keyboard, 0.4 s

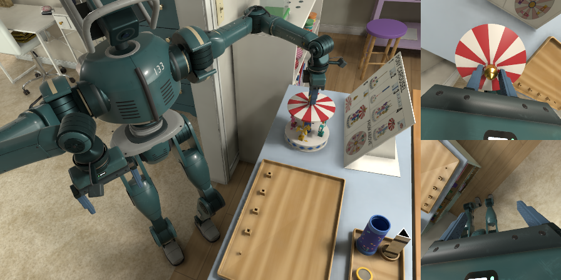R -290 567 391, 0 100 0, -84 0 -54, 110. L 304 725 882, 0 100 0, -12 0 -99, 36. Base. Camera 940, -8 72 69, 99 11 0

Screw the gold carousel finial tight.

L> a1 k1 q47
